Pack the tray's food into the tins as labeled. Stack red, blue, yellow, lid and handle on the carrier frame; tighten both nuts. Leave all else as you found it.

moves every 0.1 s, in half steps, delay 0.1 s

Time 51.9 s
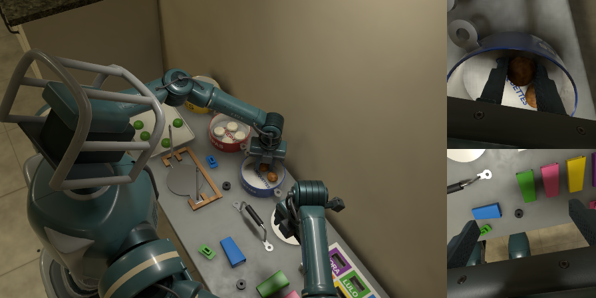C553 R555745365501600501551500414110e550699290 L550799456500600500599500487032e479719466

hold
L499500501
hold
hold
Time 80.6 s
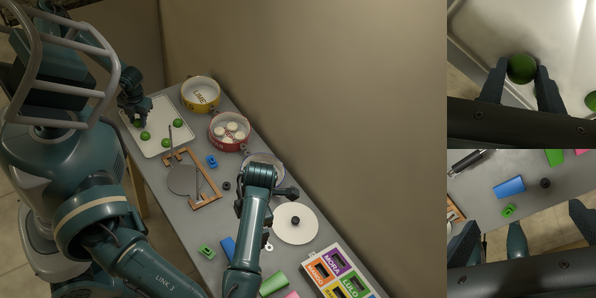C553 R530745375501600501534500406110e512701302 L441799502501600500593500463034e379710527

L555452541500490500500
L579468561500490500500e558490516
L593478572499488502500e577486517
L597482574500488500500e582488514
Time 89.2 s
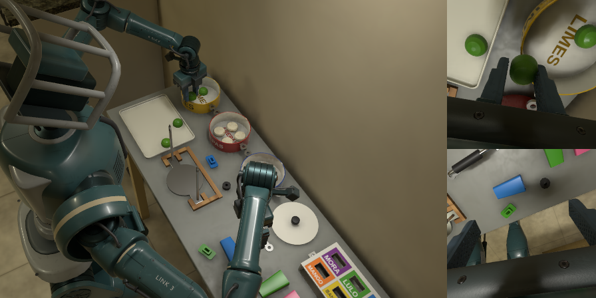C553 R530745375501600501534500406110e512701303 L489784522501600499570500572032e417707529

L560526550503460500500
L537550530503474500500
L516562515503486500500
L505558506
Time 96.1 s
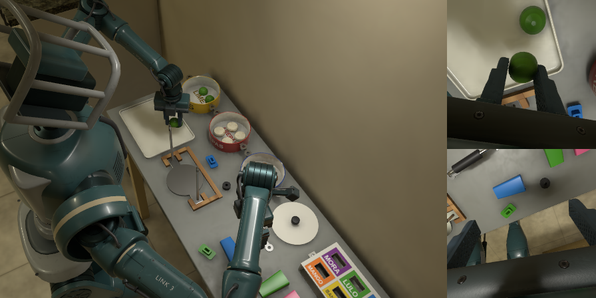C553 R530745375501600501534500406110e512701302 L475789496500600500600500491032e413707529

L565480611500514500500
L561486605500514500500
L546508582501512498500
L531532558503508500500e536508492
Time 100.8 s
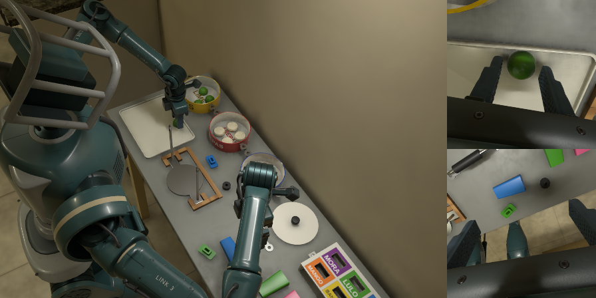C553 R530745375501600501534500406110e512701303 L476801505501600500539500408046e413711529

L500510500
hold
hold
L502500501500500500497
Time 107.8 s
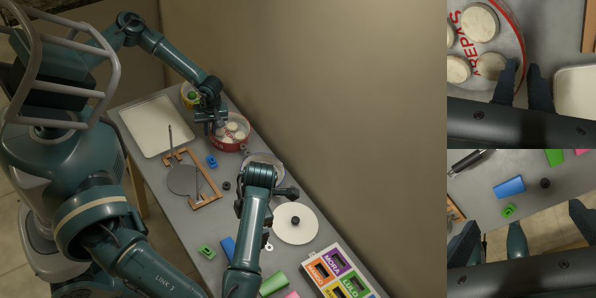C553 R530745375501600501534500406110e512701302 L505796489501600500401501484016e441712519

hold
L500500500500500500484
hold
hold
hold
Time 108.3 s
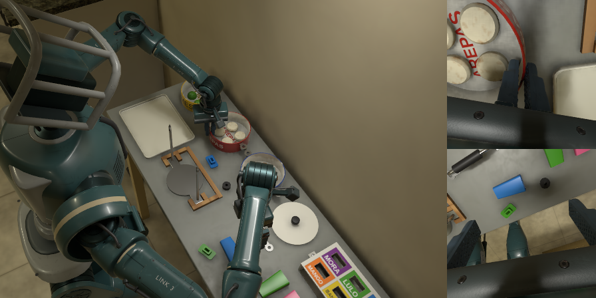C553 R530745375501600501534500406110e512701302 L505796489501600500401501484005e441712519

hold
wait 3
L500480500
L500458500500498500500
L502432497501484498500
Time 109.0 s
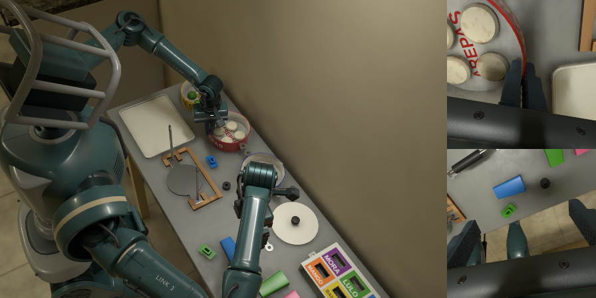C553 R530745375501600501534500406110e512701302 L504794489500600500401500484004e441711519

L500418493501466498500e491456506
L501420488500448500500e492458504
L500432483498434499500e497466500
L499444474500428500500e498472499
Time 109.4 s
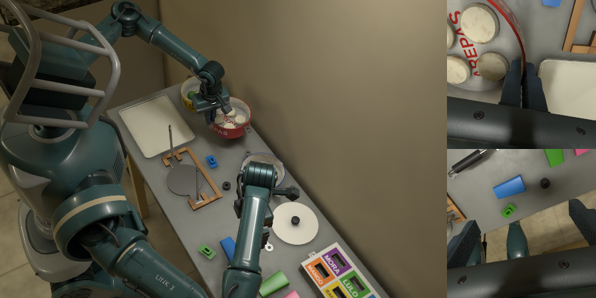C553 R530745375501600501534500406110e512700302 L504778487500600500410500457004e440703520

L499446472501426498500e504470495
L498450469501424498500e505472494
L500452470501424498500e506470492
L500454470500426500500
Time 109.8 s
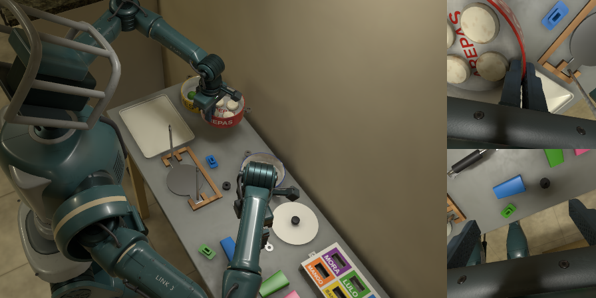C553 R530745375501600501534500406110e512700302 L504767481500600500446500416004e440698519

L500454470501426498500
L497456470501426498500
L499454472501424498500
L499456472500424500500
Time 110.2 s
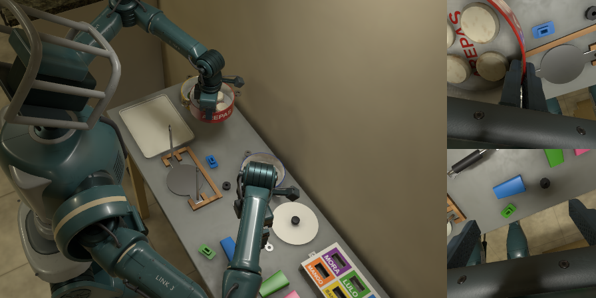C553 R530745375501600501534500406110e512701303 L503758474500600500497500400004e441692517

L499456472502426501500
L499456472502426501500e510466483
L498456469500426500500e509462482
L498460466500424500500
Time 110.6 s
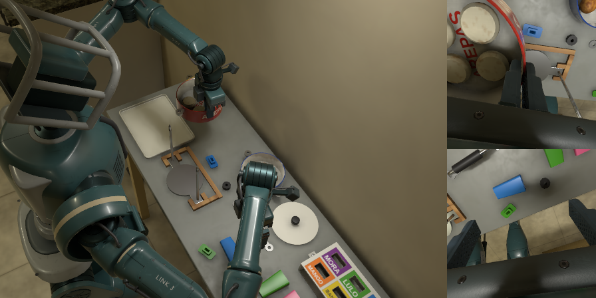C553 R530745375501600501534500406110e512701303 L503749468500600499550499413004e443686514

L497466463502426501500
L499474457502426501500
L499482452502424501500
L497492448502424501500
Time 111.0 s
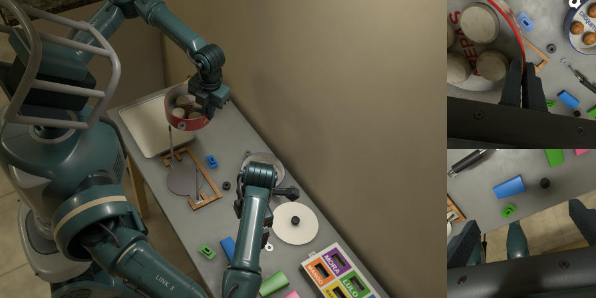C553 R530745375501600501534500406110e512700303 L503742460500600499588499452004e446680510

L497500448500426500500
L497516453500430500500e521482468
L497530463499438502500
L498544476500462503500
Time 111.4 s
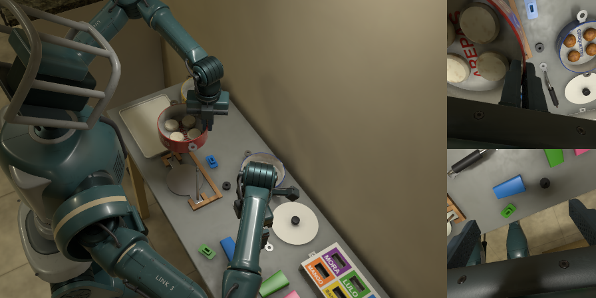C553 R530745375501600501534500406110e512701302 L502744449501600499600499503004e450675504

L498548489
L498542496
L500530500
L500514500
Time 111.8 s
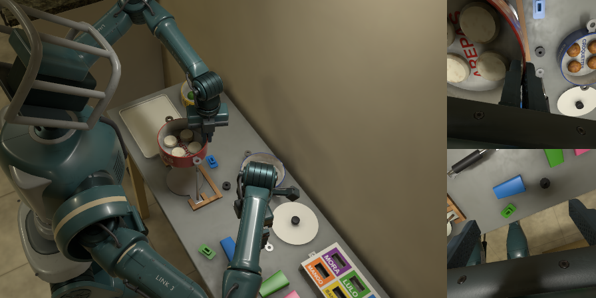C553 R530745375501600501534500406110e512701302 L502754447500600499599500514004e453678501

hold
hold
L499506502500498500500
L499516502502498501500
L497522500
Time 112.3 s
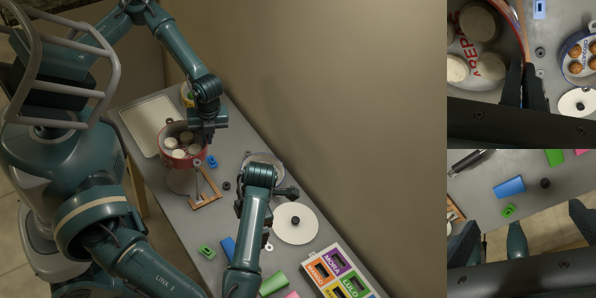C553 R530745375501600501534500406110e512701303 L502755447500600499599500514004e454679502

L498524499
L498530499
L500538500
L500556500
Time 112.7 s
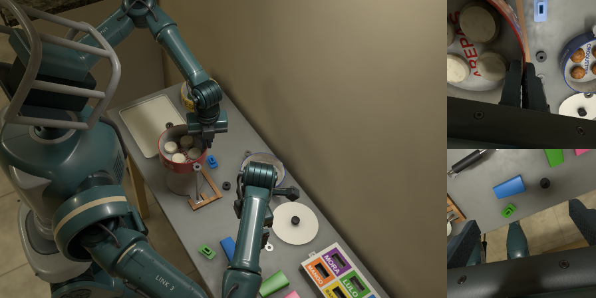C553 R530745375501600501534500406110e512701302 L502761447500600500599500515004e456681501

L500572500
L500580500
L500578500
L498574499
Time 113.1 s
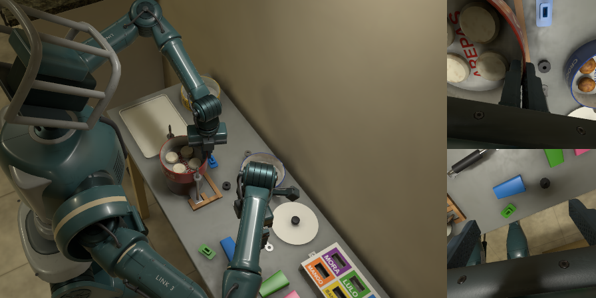C553 R530745375501600501534500406110e512701302 L502775447500600500599500515004e459689500

L498564499
L498550499e512524491
L499534502
L500522500
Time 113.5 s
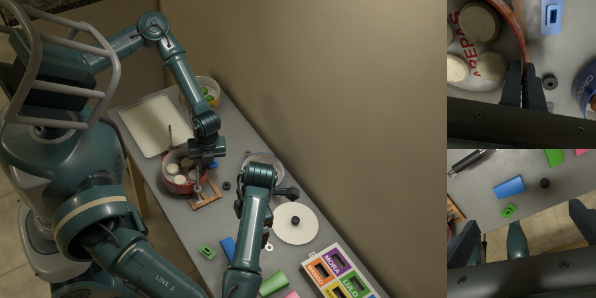C553 R530745375501600501534500406110e512701302 L502790447500600500599500515004e462697499

L500516500
L500510500
L498506499
L498502499
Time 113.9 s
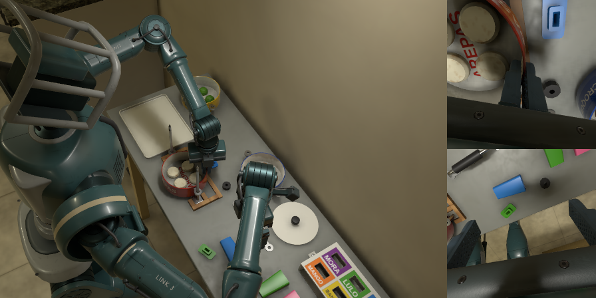C553 R530745375501600501534500406110e512700302 L502794447500600500599500515004e463699498

hold
hold
L500500500501500498512
hold
hold
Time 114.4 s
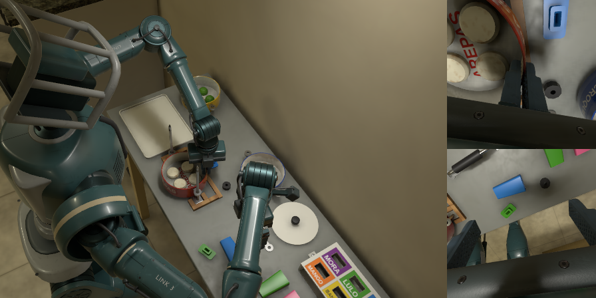C553 R530745375501600501534500406110e512700302 L502794447500600500599500515004e463699498

hold
L499490502
L500472500
L508452499500498500500
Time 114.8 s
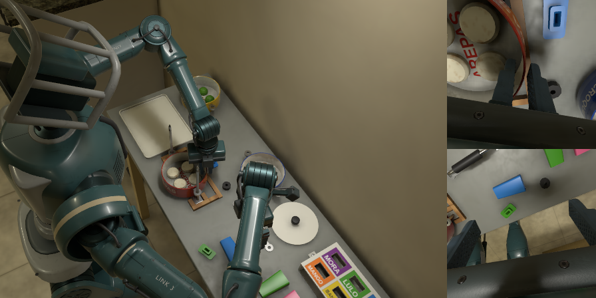C553 R530745375501600501534500406110e512700302 L502793447501600500599499515016e463699498

L521440496500492500500
L548454493499486502500
L581484488499482502500
L599508484500482500500
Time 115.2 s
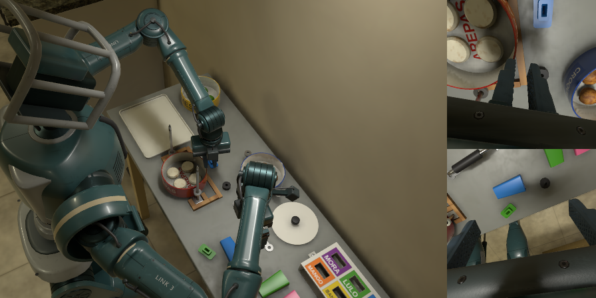C553 R530745375501600501534500406110e512700302 L507783446501600500598499520016e463694497

L596516484500482497500
L577514487498486499500
L557512490500492500500
L536508495501496498500
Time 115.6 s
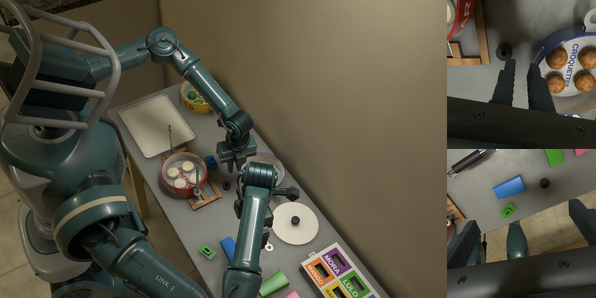C553 R530745375501600501534500406110e512700302 L526785443500600499595500532016e470701486

hold
hold
hold
hold
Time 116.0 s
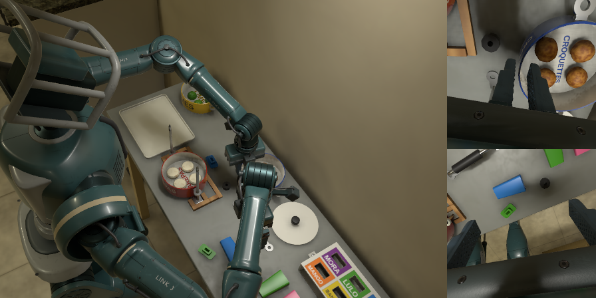C553 R530745375501600501534500406110e512700302 L531786442501600500594500534016e472704482

L504514495
L504526491
L503536492
L502536497
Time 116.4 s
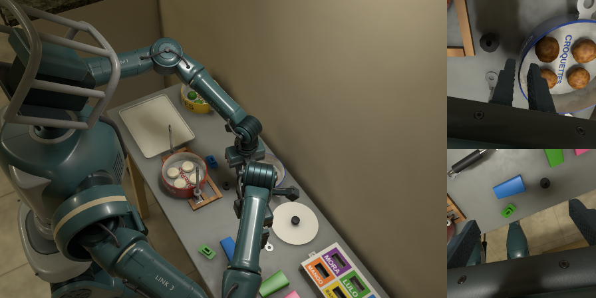C553 R530745375501600501534500406110e512700302 L531789442501600500594499534016e473705481

L500530500
L500520500
L500510500
hold
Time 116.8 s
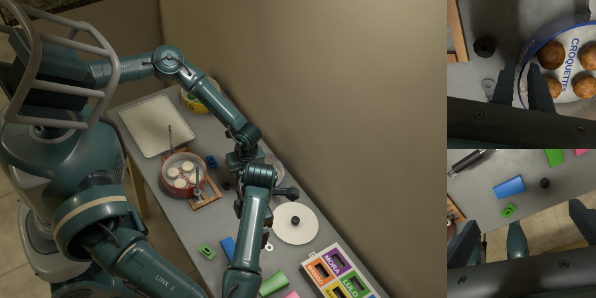C553 R530745375501600501534500406110e512700302 L531795441501600500594499534016e473709479

L500500500
L500500500500500500484
hold
hold
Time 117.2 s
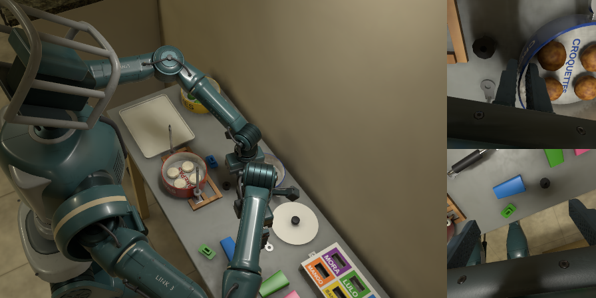C553 R530745375501600501534500406110e512700302 L531795441501600500594499534007e473710479

hold
hold
hold
L500482500
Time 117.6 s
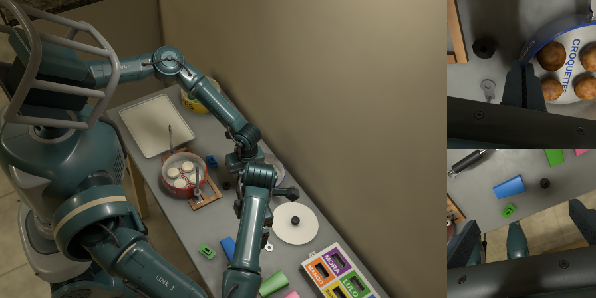C553 R530745375501600501534500406110e512700302 L531795441501600500594499534002e473710479

L500458500
L502422501
L500398500500504500500
L497402500500526500500
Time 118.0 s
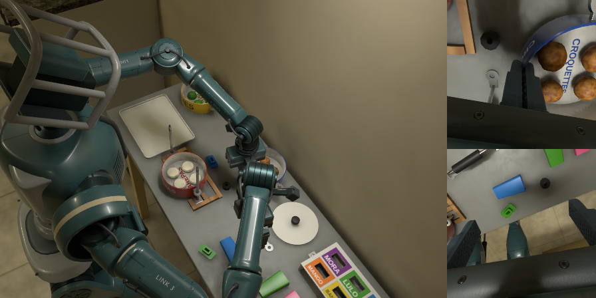C553 R530745375501600501534500406110e512700302 L531784441500600500594500534002e473705481

L494424501500550500500
L492442504500564497500
L489448504500570497500
L485452506501572498500
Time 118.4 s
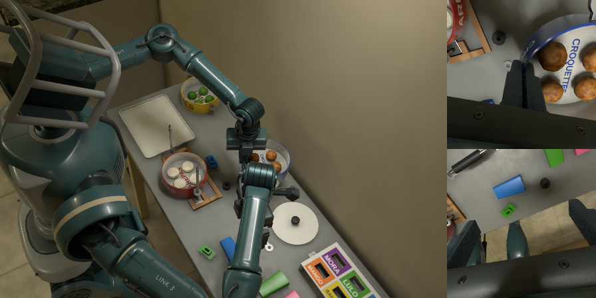C553 R530745375501600501534500406110e512700302 L530769442501600499600499497002e470696484

L482456504500574500500
L482458504500574500500
L481458506501572498500
L482458507500572497500
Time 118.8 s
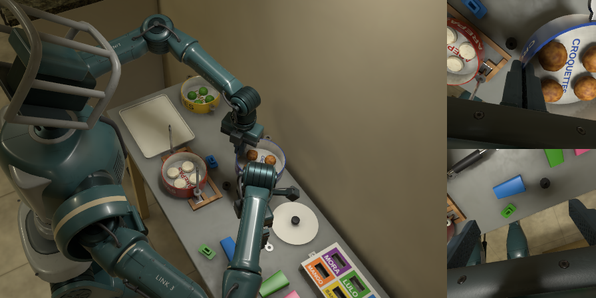C553 R530745375501600501534500406110e512700302 L526760443500600499584500446002e468692488

L482460507498574499500
L484462505500574500500e488484513
L482460504500574500500e485480514
L482460504498572499500
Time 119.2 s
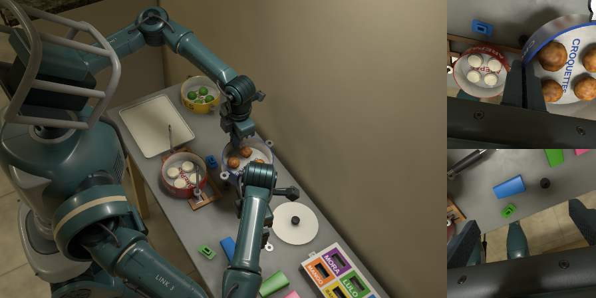C553 R530745375501600501534500406110e512701302 L522751444500600500545500410002e465688492

L481464506498572499500
L480466507498572499500
L477470508500572500500
L471476509499572502500
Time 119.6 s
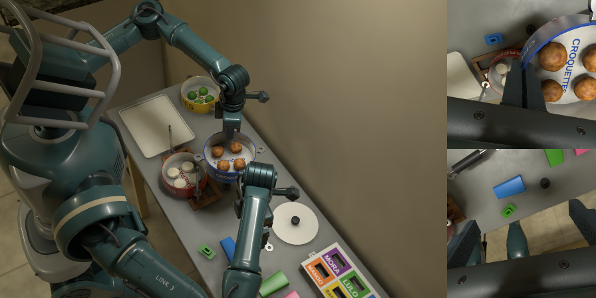C553 R530745375501600501534500406110e512701302 L518744445501600499493499400002e462686496

L467482508499574502500
L464488511497572500500
L460494513497574500500
L459500512499572502500
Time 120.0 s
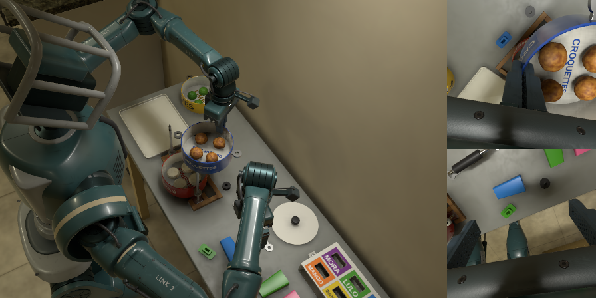C553 R530745375501600501534500406110e512701302 L511741447500600499443499418002e458686501

L460508510500572500500
L466520509500568500500
L473532510499558502500e484516521
L484544505499536502500
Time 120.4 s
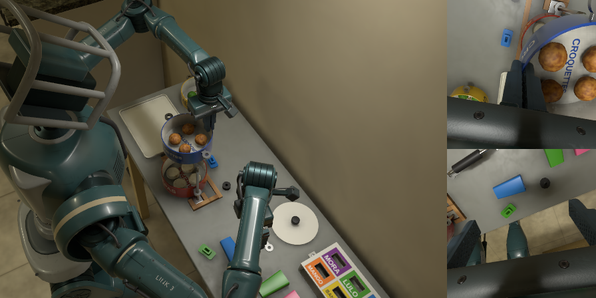C553 R530745375501600501534500406110e512701302 L503744450500600499410500457002e453689507

L492548501
L497540500
L499528502
L500512500500500503500
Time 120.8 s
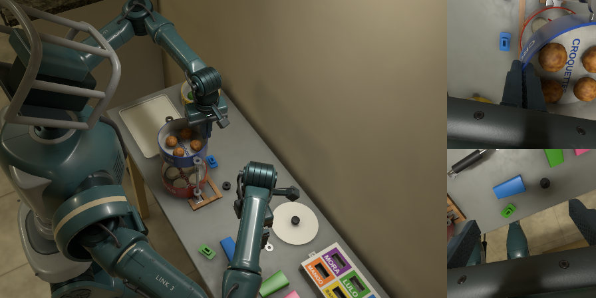C553 R530745375501600501534500406110e512701302 L502753451500600499406500466002e453693509

L498504499
hold
hold
L498508499
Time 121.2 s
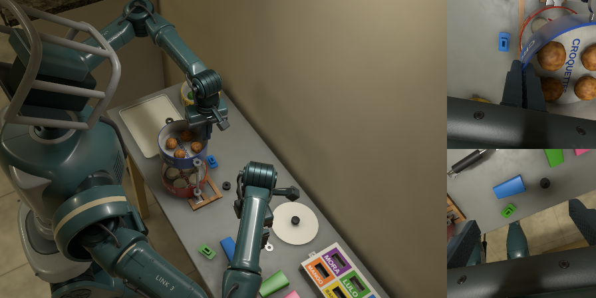C553 R530745375501600501534500406110e512701302 L501754450500600500406499466002e453694508

L498516499
L498522499499500502500
L498526499
L498538499
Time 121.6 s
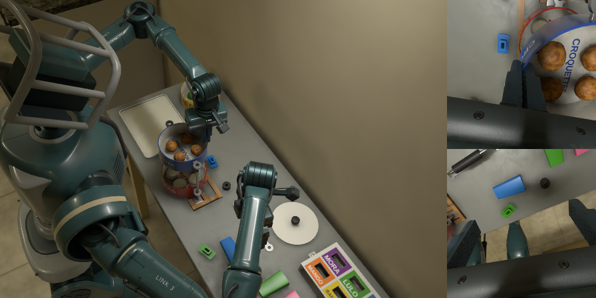C553 R530745375501600501534500406110e512701302 L501758450499600499406499466002e453695508

L500550500
L500566500
L500572500
L498562499
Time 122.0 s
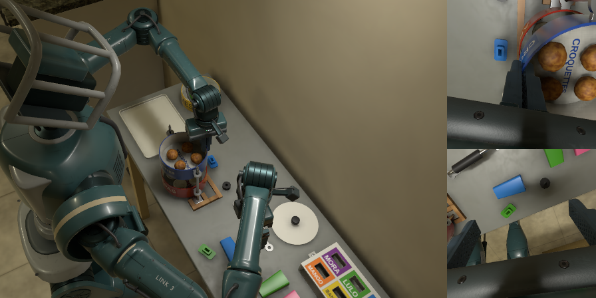C553 R530745375501600501534500406110e512701302 L501770450499600499406499466002e454701508

L500544500
L500528500
L499518502
L500512500
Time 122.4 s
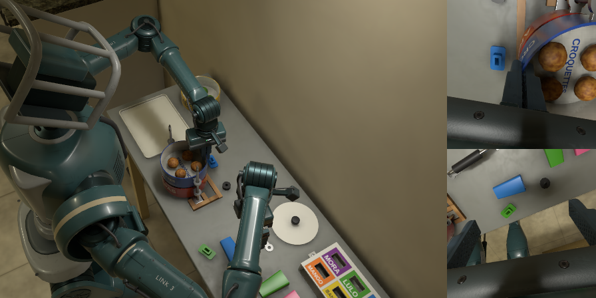C553 R530745375501600501534500406110e512701302 L501779450499600499406499466002e455707508

L500508500
hold
L498500499
hold
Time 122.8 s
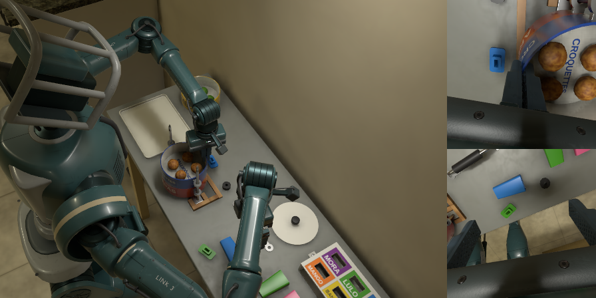C553 R530745375501600501534500406110e512701302 L501781450499600499406499466002e455708508

hold
L500500500500500500514
hold
hold
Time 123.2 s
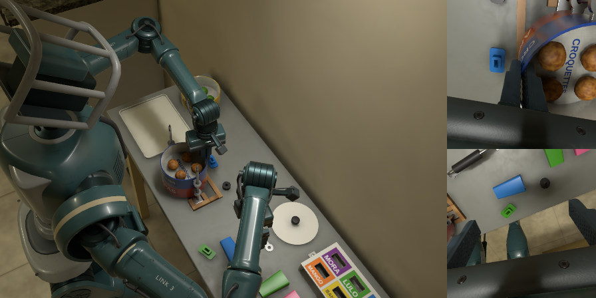C553 R530745375501600501534500406110e512701302 L501781450500600499406500466009e455708508

hold
L500490500
L499470502
L497452508
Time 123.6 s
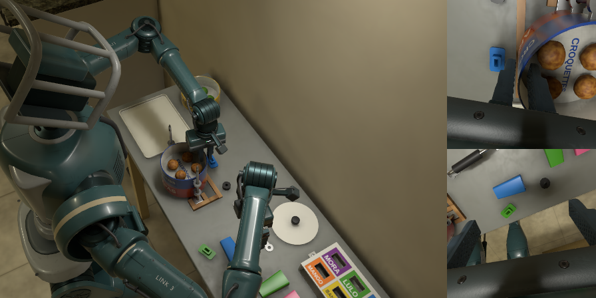C553 R530745375501600501534500406110e512701302 L501779450500600499406499466016e455708508

L493444520500502500500e480462517
Re500500500 L488456546500504500500
L478486580500506500500
L468512606500508500500
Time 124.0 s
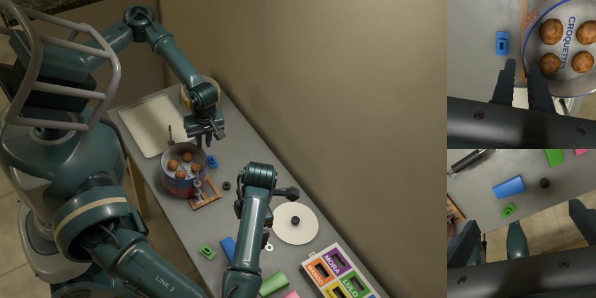C553 R530745375501600501534500406110e512701303 L499770457500600499405500468016e451701511

L464528618500508500500
L465528624500508500500
L464530625500510500500
L463528627502510501500
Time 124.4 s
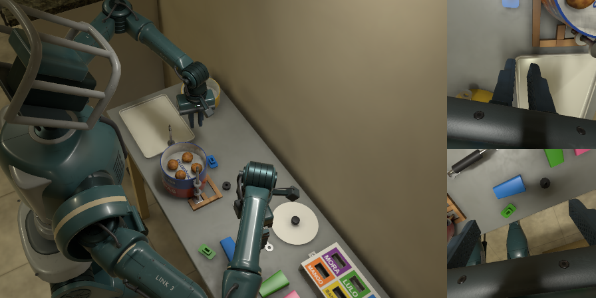C553 R530745375501600501534500406110e512701302 L492775482500600499403500474016e433703523

L464528625502508501500
L464528625500508500500
L464530623501510498500
L466528617503508500500e448504509
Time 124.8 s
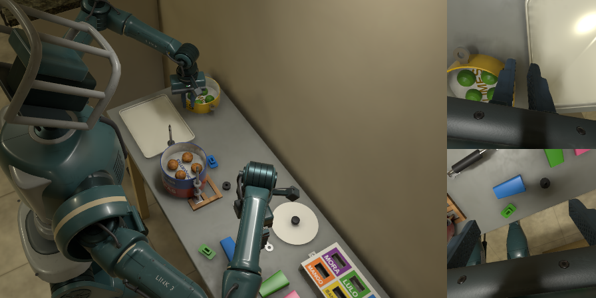C553 R530745375501600501534500406110e512701302 L484781510500600499402500480016e416706529

L473522597502506501500
L478516576500504500500
L484512555
L491508533501502498500
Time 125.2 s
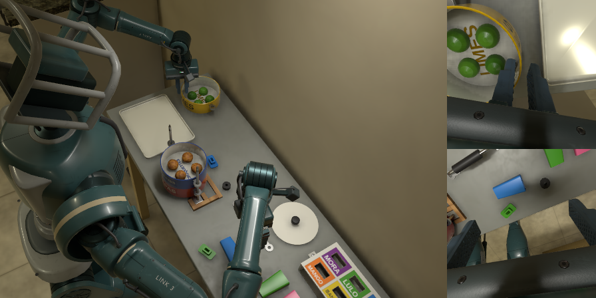C553 R530745375501600501534500406110e512701302 L479786529501600499401501484016e407708530

L498504513
hold
hold
hold
L499514504
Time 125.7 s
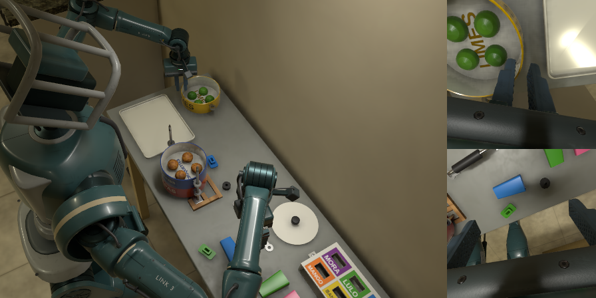C553 R530745375501600501534500406110e512701302 L478786532501600500401501485016e405708530

L498528509
L500538507
L500538503
L500532500
